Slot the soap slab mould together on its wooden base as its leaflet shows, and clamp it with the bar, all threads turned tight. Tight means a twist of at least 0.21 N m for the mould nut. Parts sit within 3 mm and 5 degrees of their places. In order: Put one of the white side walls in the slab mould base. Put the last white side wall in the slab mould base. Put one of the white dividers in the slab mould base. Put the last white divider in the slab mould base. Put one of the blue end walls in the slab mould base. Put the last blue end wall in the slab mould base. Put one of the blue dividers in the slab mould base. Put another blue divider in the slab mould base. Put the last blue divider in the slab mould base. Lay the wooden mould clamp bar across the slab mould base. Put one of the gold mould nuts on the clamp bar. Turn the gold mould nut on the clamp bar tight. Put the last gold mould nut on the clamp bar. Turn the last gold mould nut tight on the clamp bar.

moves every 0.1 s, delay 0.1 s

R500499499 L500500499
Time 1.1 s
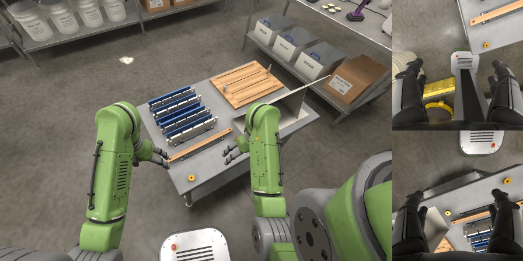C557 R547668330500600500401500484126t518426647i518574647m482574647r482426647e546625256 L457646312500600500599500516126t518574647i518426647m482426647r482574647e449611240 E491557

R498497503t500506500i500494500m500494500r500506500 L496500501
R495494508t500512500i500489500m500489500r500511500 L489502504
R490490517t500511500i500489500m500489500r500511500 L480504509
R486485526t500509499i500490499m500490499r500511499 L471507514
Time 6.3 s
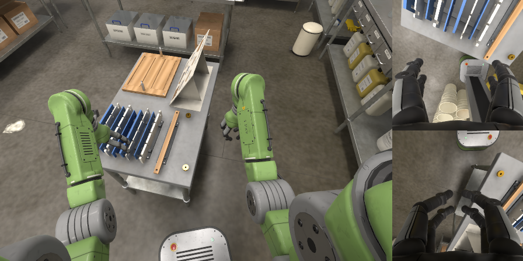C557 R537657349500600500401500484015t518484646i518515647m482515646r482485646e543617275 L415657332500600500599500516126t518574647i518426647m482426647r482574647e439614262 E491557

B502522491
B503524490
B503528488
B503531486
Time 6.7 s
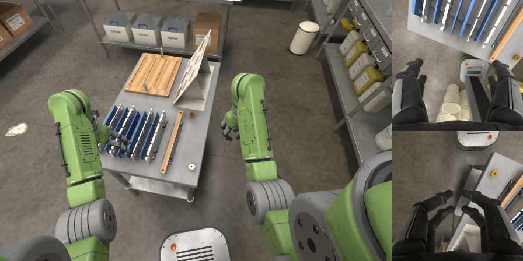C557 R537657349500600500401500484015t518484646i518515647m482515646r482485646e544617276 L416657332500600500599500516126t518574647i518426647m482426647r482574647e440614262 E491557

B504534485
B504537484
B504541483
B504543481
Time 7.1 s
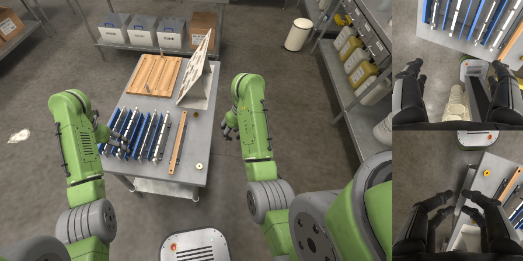C557 R537657349500600500401500484015t518484646i518515647m482515646r482485646e546617276 L416657332500600500599500516126t518574647i518426647m482426647r482574647e442614261 E491557

B505546480
B505549479
B506551478
B506554477
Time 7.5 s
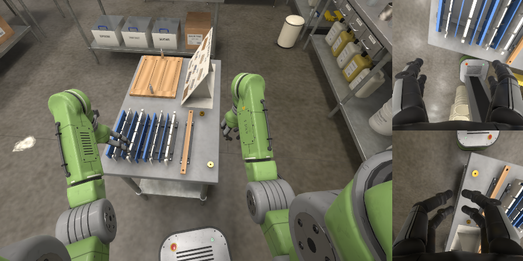C557 R537657349500600500401500484015t518484646i518515647m482515646r482485646e544617276 L416657332500600500599500516126t518574647i518426647m482426647r482574647e440614262 E491557

B506556476
B506557475
B507559474
B507561474
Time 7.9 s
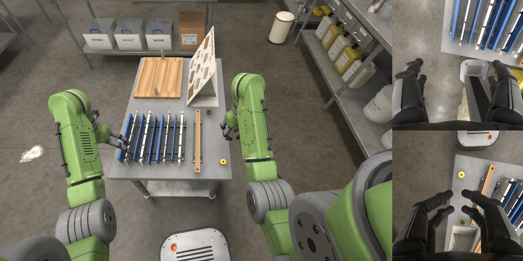C557 R537657349500600500401500484015t518484646i518515647m482515646r482485646e544617276 L416657332500600500599500516126t518574647i518426647m482426647r482574647e440614262 E491557

B507563473
B507563473
B507565472
B508566471
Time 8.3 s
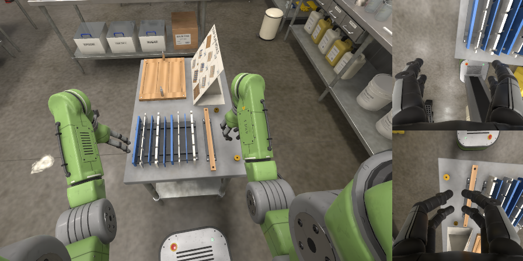C557 R537657349500600500401500484015t518484646i518515647m482515646r482485646e547617276 L416657332500600500599500516126t518574647i518426647m482426647r482574647e444614262 E491557

B508566471
B508567472
B507568471
B508567471
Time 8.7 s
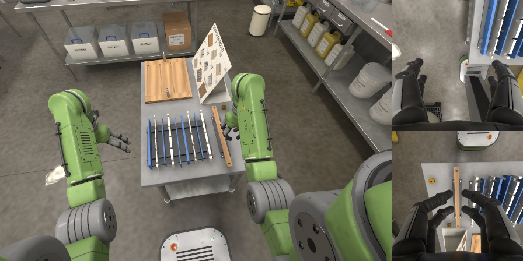C557 R537657349500600500401500484015t518484646i518515647m482515646r482485646e547617276 L416657332500600500599500516126t518574647i518426647m482426647r482574647e444614262 E491557

B508567471
B508567471
B507567471
B507567471
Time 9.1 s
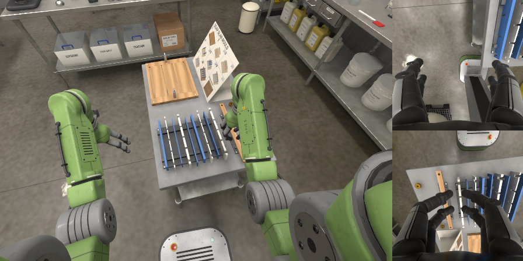C557 R537657349500600500401500484015t518484646i518515647m482515646r482485646e548617276 L416657332500600500599500516126t518574647i518426647m482426647r482574647e444614262 E491557

B507565472
B508564472
B508563473
B507562473
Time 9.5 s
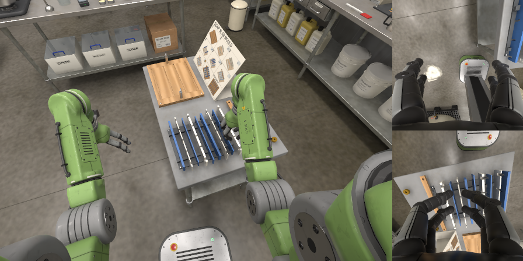C557 R537657349500600500401500484015t518484646i518515647m482515646r482485646e548617277 L416657333500600500599500516126t518574647i518426647m482426647r482574647e444614262 E491557

B506560474
B506558475
B506556476
B506554477
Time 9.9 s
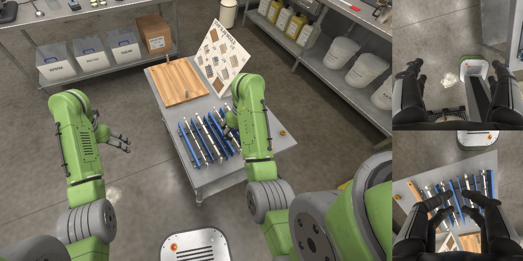C557 R538657349500600500401500484015t518484646i518515647m482515646r482485646e547617276 L416657332500600500599500516126t518574647i518426647m482426647r482574647e443614262 E491557

B506552477
B506550478
B505547480
B505545481
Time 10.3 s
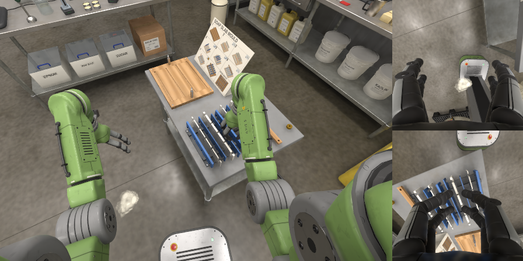C557 R537657349500600500401500484015t518484646i518515647m482515646r482485646e547617276 L416657332500600500599500516126t518574647i518426647m482426647r482574647e443614262 E491557

B504542482
B504539483
B504535485
B503532486
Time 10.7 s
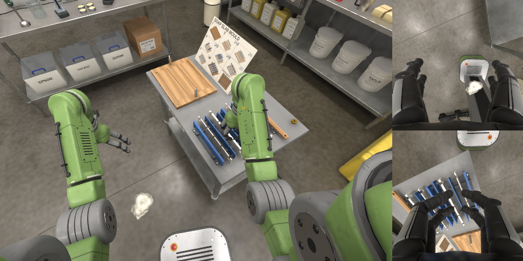C557 R538657349500600500401500484015t518484646i518515647m482515646r482485646e547617276 L416657332500600500599500516126t518574647i518426647m482426647r482574647e443614262 E491557

B503529487
B503526489
B502522491
B501519492
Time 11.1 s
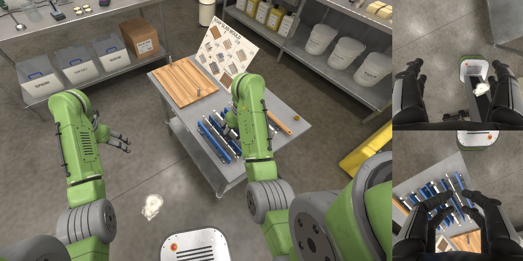C557 R538657349500600500401500484015t518484646i518515647m482515646r482485646e546617276 L416657332500600500599500516126t518574647i518426647m482426647r482574647e442614262 E491557

B501516493
B501512495
B501508496
B501505498
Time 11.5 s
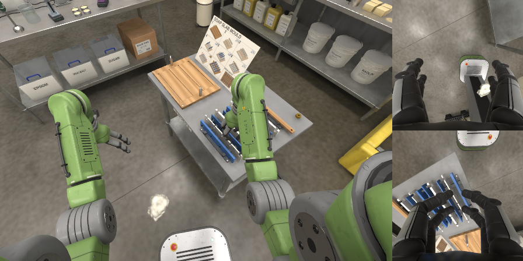C557 R538657349500600500401500484015t518484646i518515647m482515646r482485646e545617276 L416657332500600500599500516126t518574647i518426647m482426647r482574647e441614262 E491557

hold
B504503498
B508506496
B513511494
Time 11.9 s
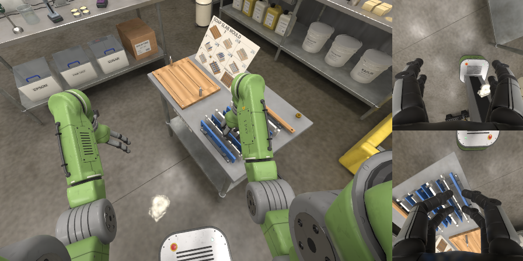C556 R537657349500600500401500484015t518484646i518515647m482515646r482485646e544617276 L416657333500600500599500516126t518574647i518426647m482426647r482574647e440614262 E491557

B518515492
B523519490
B528522488
B532526486
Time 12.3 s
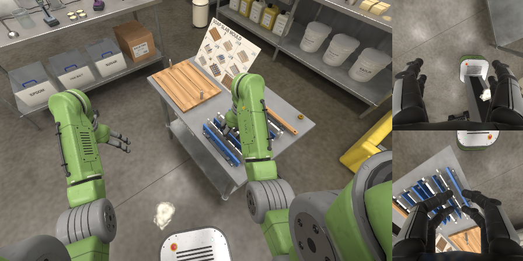C556 R537657349500600500401500484015t518484646i518515647m482515646r482485646e545617275 L416657333500600500599500516126t518574647i518426647m482426647r482574647e441614261 E491557

B535529485
B539531483
B543534481
B547537480
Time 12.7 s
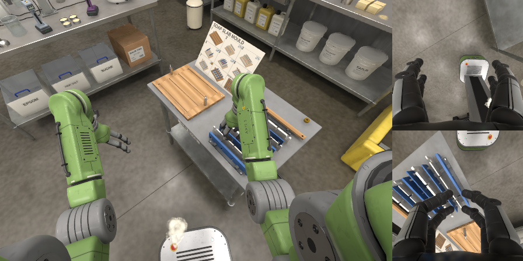C556 R537657349500600500401500484015t518484646i518515647m482515646r482485646e544617276 L416657333500600500599500516126t518574647i518426647m482426647r482574647e440614263 E491557

B549539479
B551541478
B553543476
B556544476
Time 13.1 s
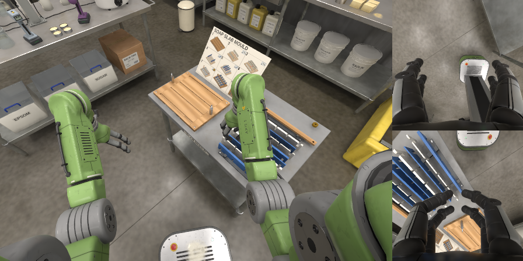C557 R537657349500600500401500484015t518484646i518515647m482515646r482485646e547617274 L416657333500600500599500516126t518574647i518426647m482426647r482574647e443614259 E491557

B556544476
B556544475
B557545475
B557545475
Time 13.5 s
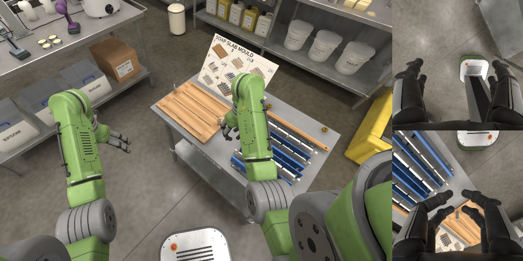C557 R537657349500600500401500484015t518484646i518515647m482515646r482485646e544617276 L416657332500600500599500516126t518574647i518426647m482426647r482574647e440614262 E491557

B556544476
B555543476
B554543477
B552542477
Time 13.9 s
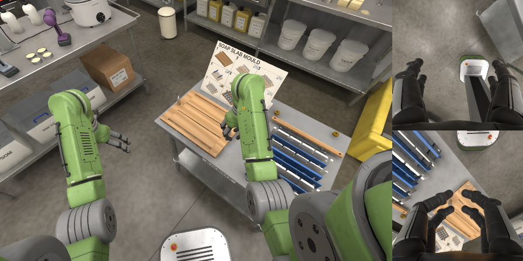C557 R538657349500600500401500484015t518484646i518515647m482515646r482485646e547617273 L416657332500600500599500516126t518574647i518426647m482426647r482574647e443614259 E491557

B549539478
B547537480
B544535481
B540532482
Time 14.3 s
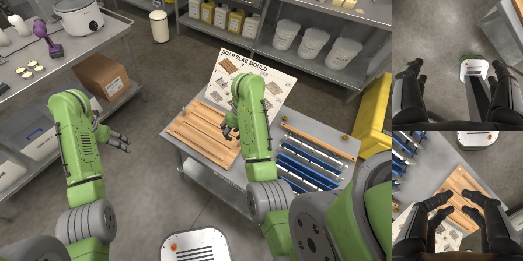C557 R538657349500600500401500484015t518484646i518515647m482515646r482485646e547617273 L416657332500600500599500516126t518574647i518426647m482426647r482574647e443614259 E491557

B536529484
B532526486
B528522488
B524519490
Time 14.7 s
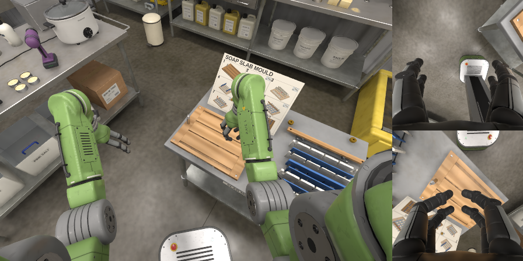C557 R538657348500600500401500484015t518484646i518515647m482515646r482485646e546617273 L416657332500600500599500516126t518574647i518426647m482426647r482574647e443614259 E491557

B519516492
B514512493
B509507496
B504503498
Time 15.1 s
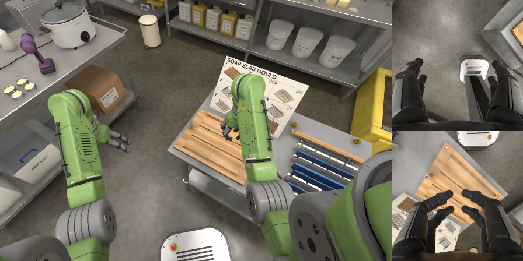C557 R538657348500600500401500484015t518484646i518515647m482515646r482485646e546617274 L416657332500600500599500516126t518574647i518426647m482426647r482574647e442614260 E491557

hold
hold
hold
hold
